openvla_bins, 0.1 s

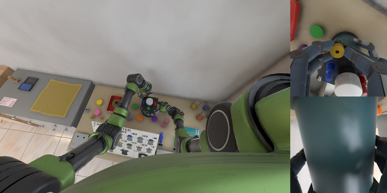R 34 85 979, -97 2 23, -9 89 -45, 99, tips 0 -57 145, 12 60 146, -12 59 147. L -4 -8 923, -5 46 89, 98 -14 13, 15, tips 0 16 144, 12 -17 146, -12 -16 146. Base. Head -14 63. Camera 985, 0 -46 -89

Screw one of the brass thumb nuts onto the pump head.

128 128 128 128 128 128 170 128 128 128 128 128 128 128 128 128 125 128 127 128 130 128 5 128 133 130 128 123 130 128 124 130 128 128 128 128 128
